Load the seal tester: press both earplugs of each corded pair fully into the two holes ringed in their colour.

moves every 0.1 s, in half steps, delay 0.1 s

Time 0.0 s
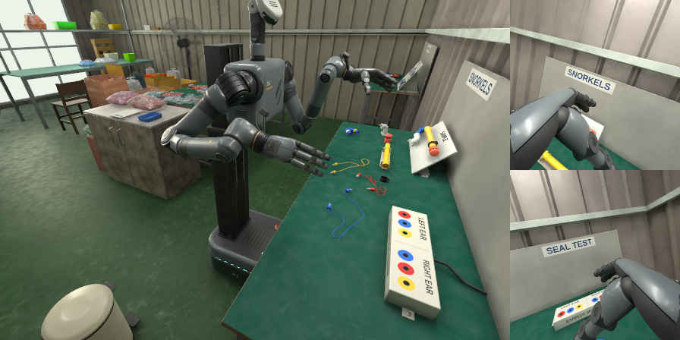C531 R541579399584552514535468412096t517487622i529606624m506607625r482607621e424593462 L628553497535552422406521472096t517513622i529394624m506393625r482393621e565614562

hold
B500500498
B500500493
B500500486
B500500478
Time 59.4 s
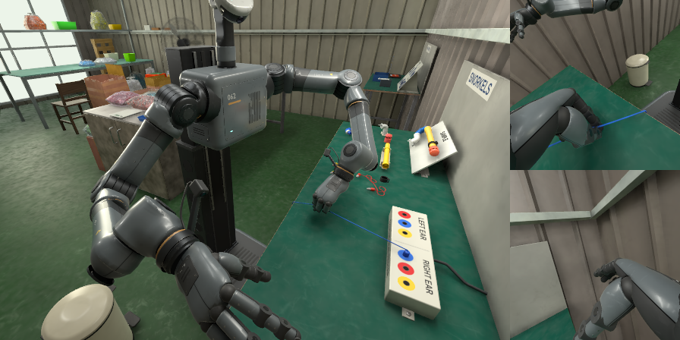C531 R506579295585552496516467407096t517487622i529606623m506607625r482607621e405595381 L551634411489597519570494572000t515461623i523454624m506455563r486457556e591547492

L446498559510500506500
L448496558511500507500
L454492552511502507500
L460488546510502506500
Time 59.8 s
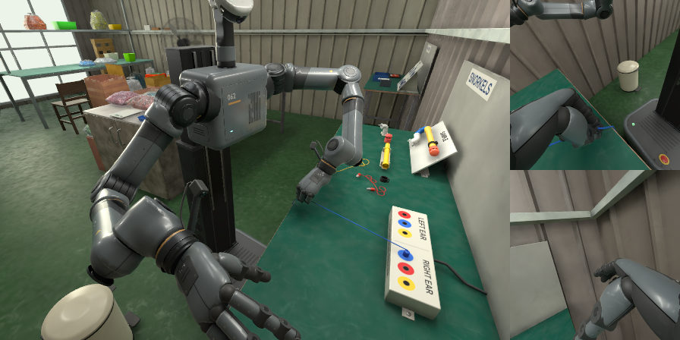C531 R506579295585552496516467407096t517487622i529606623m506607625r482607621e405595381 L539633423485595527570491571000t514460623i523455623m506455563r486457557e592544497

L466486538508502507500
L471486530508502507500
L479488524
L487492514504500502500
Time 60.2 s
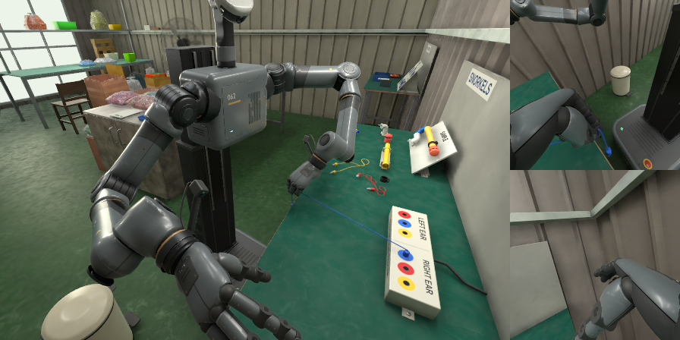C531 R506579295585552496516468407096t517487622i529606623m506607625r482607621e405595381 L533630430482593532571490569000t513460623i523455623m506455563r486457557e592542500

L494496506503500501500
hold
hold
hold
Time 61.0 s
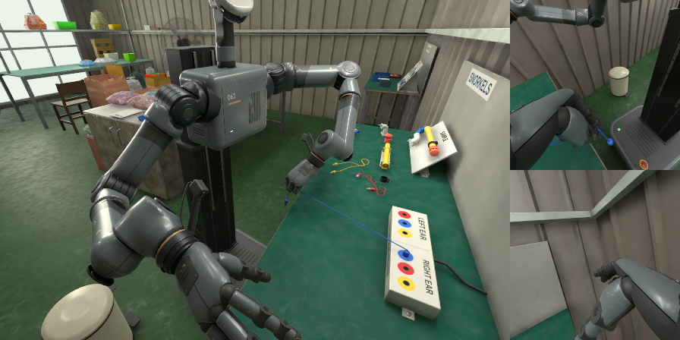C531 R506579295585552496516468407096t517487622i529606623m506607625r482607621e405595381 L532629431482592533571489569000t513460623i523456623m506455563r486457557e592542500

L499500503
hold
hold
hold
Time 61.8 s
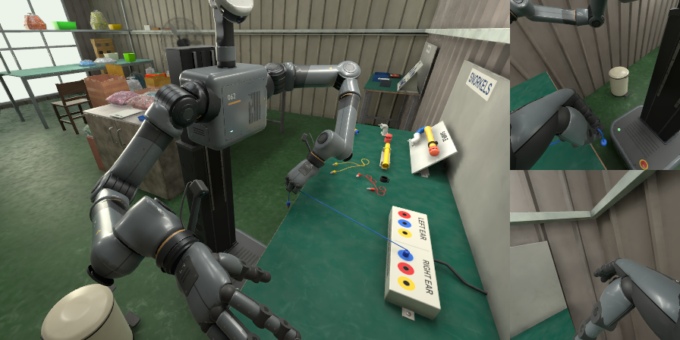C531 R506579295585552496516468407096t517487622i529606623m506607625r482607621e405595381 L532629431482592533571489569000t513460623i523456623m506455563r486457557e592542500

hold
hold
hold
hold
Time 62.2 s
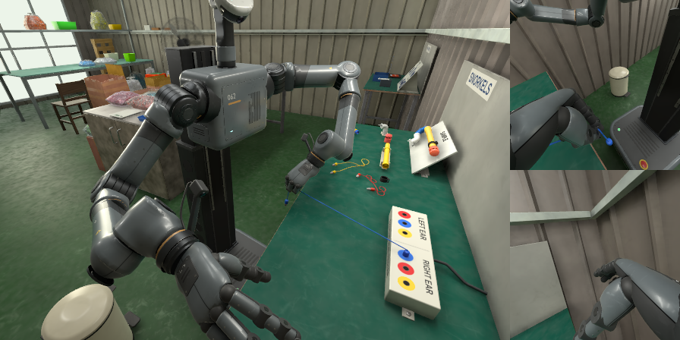C531 R506579295585552496516468407096t517487622i529606623m506607625r482607621e405595381 L532629431482592533571489569000t513460623i523456623m506455563r486457557e592542500

hold
hold
hold
hold
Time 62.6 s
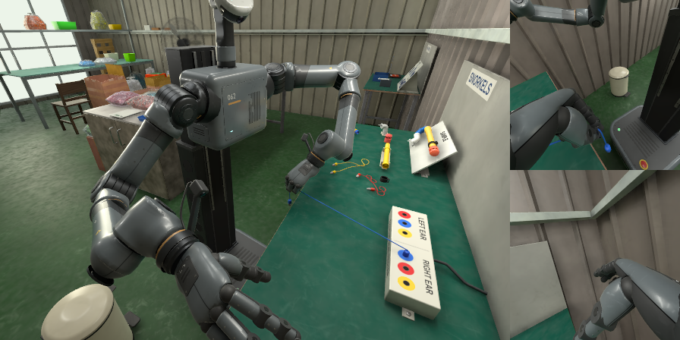C531 R506579295585552496516468407096t517487622i529606623m506607625r482607621e405595381 L532629431482592533571489569000t513460623i523456623m506455563r486457557e592542500

hold
hold
hold
hold
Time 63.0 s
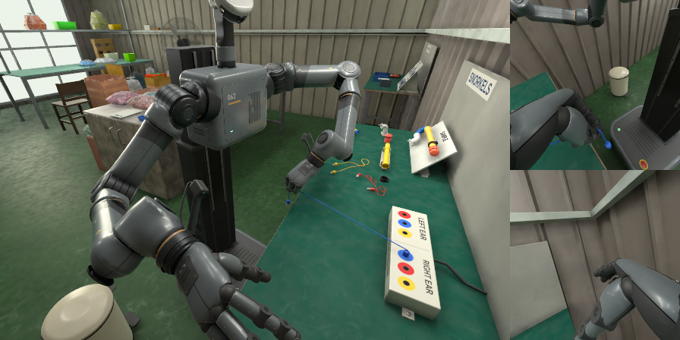C531 R506579295585552496516468407096t517487622i529606623m506607625r482607621e405595381 L532629431482592533571489569000t513460623i523456623m506455563r486457557e592542500

hold
hold
hold
hold
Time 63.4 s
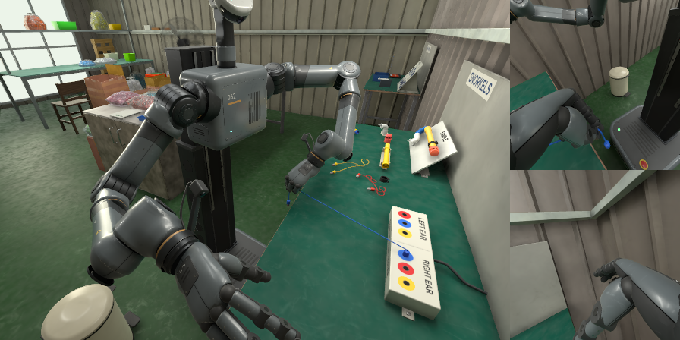C531 R506579295585552496516468407096t517487622i529606623m506607625r482607621e405595381 L532629431482592533571489569000t513460623i523456623m506455563r486457557e592542500

hold
hold
hold
hold
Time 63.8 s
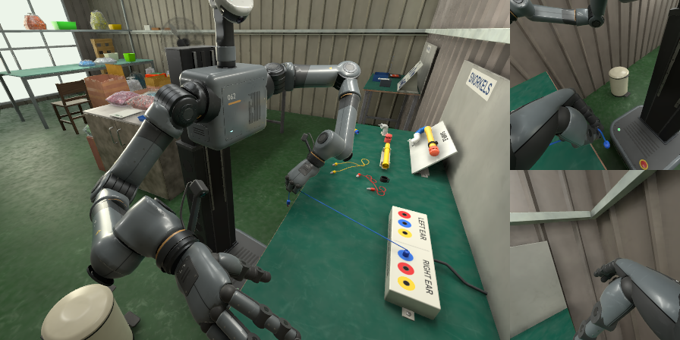C531 R506579295585552496516468407096t517487622i529606623m506607625r482607621e405595381 L532629431482592533571489569000t513460623i523456623m506455563r486457557e592542500

hold
hold
hold
L500494500
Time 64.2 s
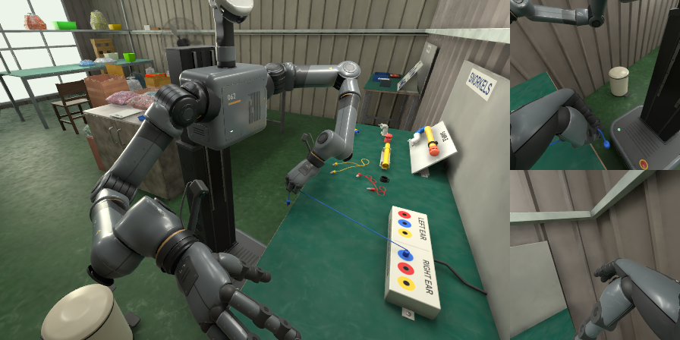C531 R506579295585552496516468407096t517487622i529606623m506607625r482607621e405595381 L532629431482592533571489569000t513460623i523456623m506455563r486457557e592542500

L498486501
L498474501
L498464501500502500500
L498454501
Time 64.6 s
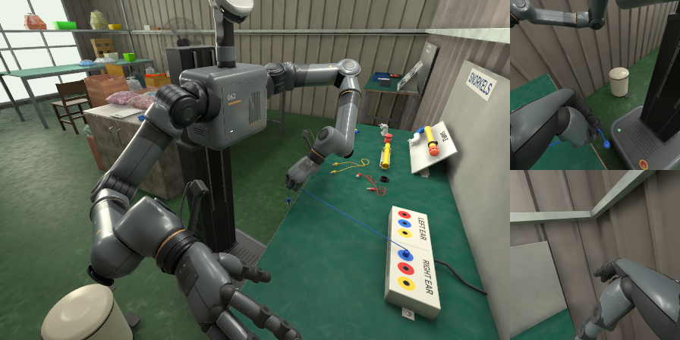C531 R506579295585552496516468407096t517487622i529606623m506607625r482607621e405595381 L532624431482593533572489569000t513460623i523456623m506455563r486457557e591539501

L499444503
L506444506503502501500
L513446511
L524456518501502502500
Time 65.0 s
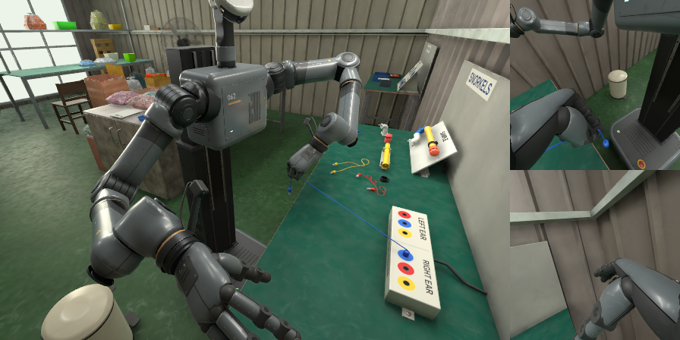C531 R506579295585552496516468407096t517487622i529606623m506607625r482607621e405595381 L534612432482592534572489568000t512460623i523456622m506455563r486457557e590533505

L536468523
L547480529500504500500
L553490532502504499500
L559498535503502501500
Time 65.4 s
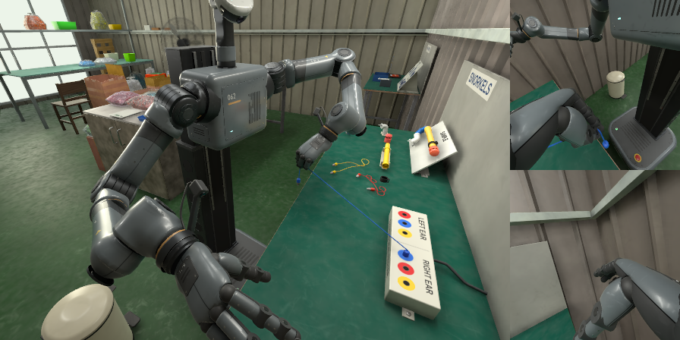C531 R506579295585552496516467407096t517487622i529606623m506607625r482607621e405595381 L544607438482592535574489566000t512459623i523457622m506455563r486457557e589530515

L565502536e488494535
L564504535502502499500
L561504529502504499500
L552506518503506501500
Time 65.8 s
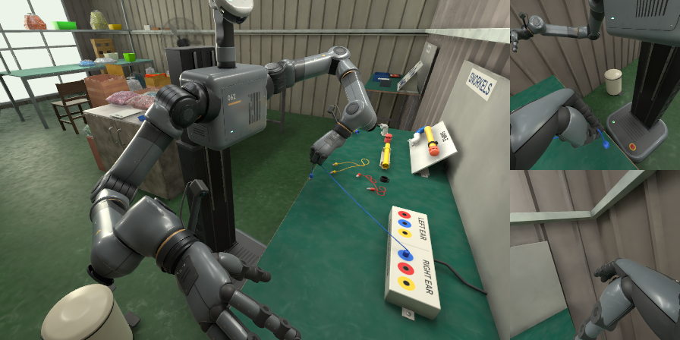C531 R506579296585552496516467407096t517487622i529606623m506607625r482607621e405596380 L558607445482592536575489565000t512459623i523457622m506455563r486457557e587530522

L543508507503506501500
L532512495503506501500
L522516483503508501500
L511518471504510500500
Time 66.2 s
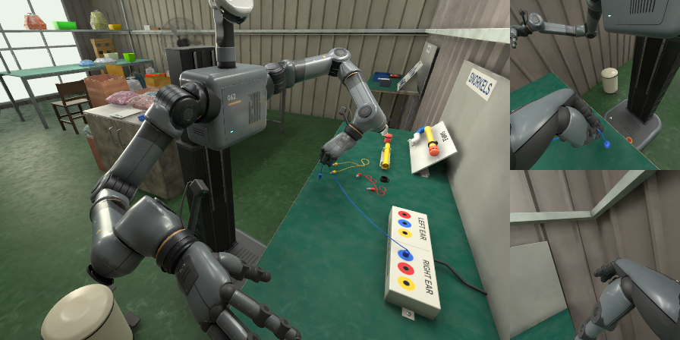C531 R506579296585552496516467407096t517487622i529606623m506607625r482607621e405596380 L566610445483591538578489561000t512459623i523457622m506455563r486457557e588532518

L503522461504510500500
L500526456503510501500
L497528455503510501500
L497528455503510501500
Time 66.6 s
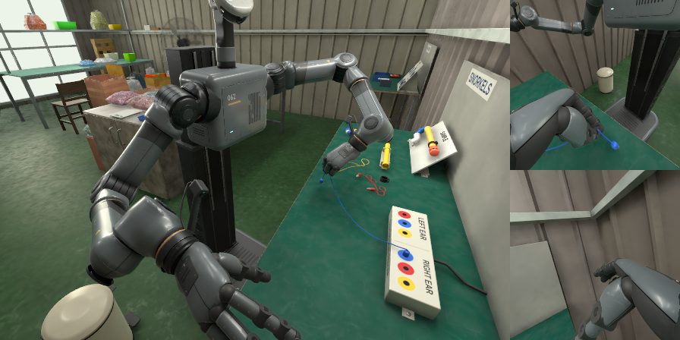C531 R506579295585552496516467407096t517487622i529606623m506607625r482607621e405596380 L566615436486589542583488554000t512459623i523457622m506455563r486457557e591536505

L498530457503510501500
L498530457503510501500
L498532457504510500500
L498532457504510500500
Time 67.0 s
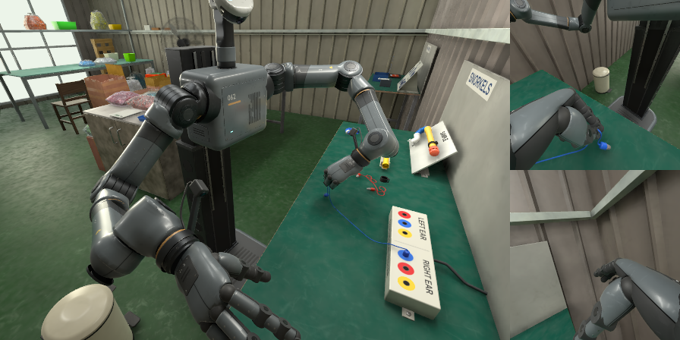C531 R506579295585552496516467407096t517487622i529606623m506607625r482607621e405596380 L566622426488588546587487547000t512459623i523457622m506455563r486457557e591542491

L498532457503512501500
L498532457503512501500
L499532459504510500500
L499530462504510500500
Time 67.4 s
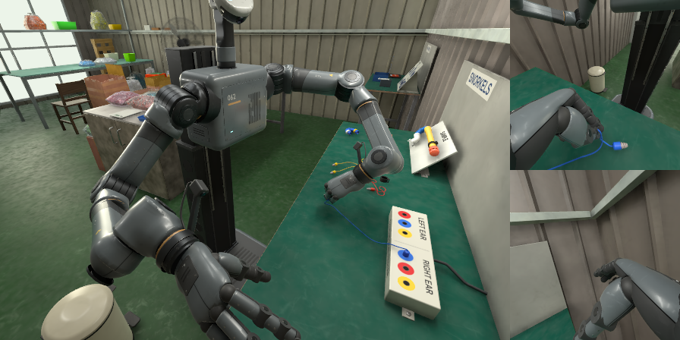C531 R506579295585552496516467407096t517487622i529606623m506607625r482607621e405596380 L565629417492586550591486539000t512459623i523457622m506455563r486457557e588549477

L499528466503508501500
L497524471502506499500
L499518478502506499500t505490497
L501510486t505496499i500499500m500500502r500501502
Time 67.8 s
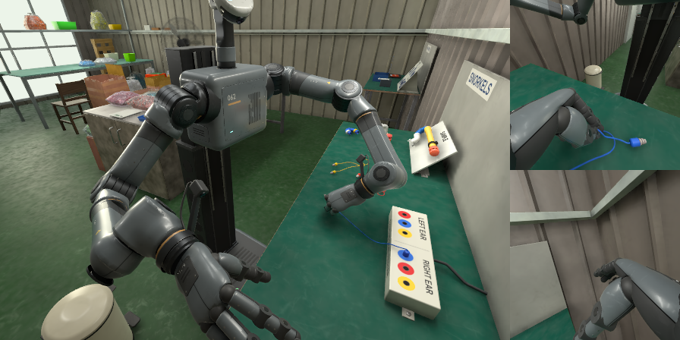C531 R506579295585552496516468407096t517487622i529606623m506607625r482607621e405596380 L565635410494585552593485534000t512459623i523457622m506455563r486457557e583554467

L499506491500502500500t505507501i502484504m500500506r500501505
L498504497500502500500t504514501i502478503m500502509r500502509
Lt504515501i502476503m500501508
Lt501510500i501482500m500500506r500501505
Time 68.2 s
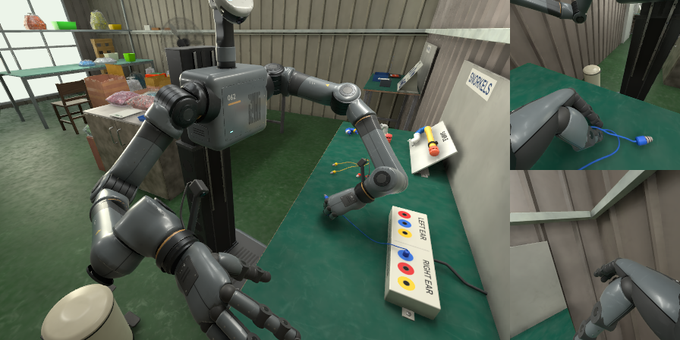C531 R506579295585552496516467407096t517487622i529606623m506607625r482607621e405596380 L565636409495585553593485532005t516470624i525439626m506457572r487459564e582555465

Li501493499
Li500499499r500500501
hold
Li500501500
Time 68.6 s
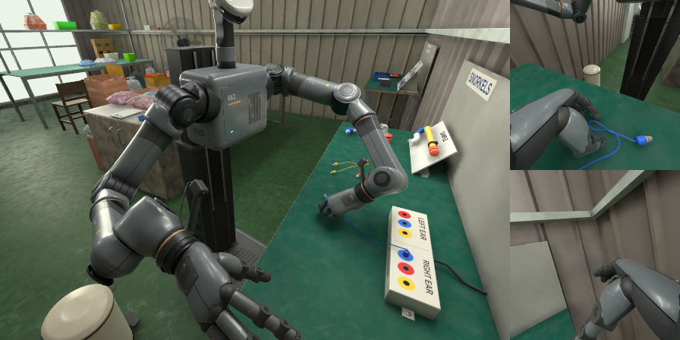C531 R506579295585552496516467407096t517487622i529606623m506607625r482607621e405596380 L565636409495585553593485532013t517475623i525432625m506456575r487460566e582555465

hold
hold
L503490501502500499500
L504478502504500500500
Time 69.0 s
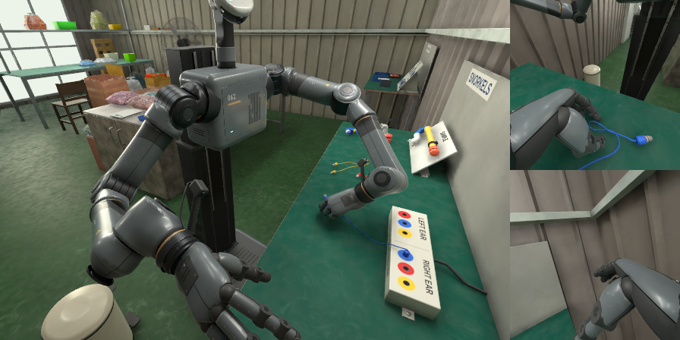C531 R506579295585552496516468407096t517487622i529606623m506607625r482607621e405596380 L565635409495585553593485532013t517475623i525433625m506456575r487460566e582555465

L504462507507498500500
L508450514508496502500
L515452526508498502500
L521464536510498501500
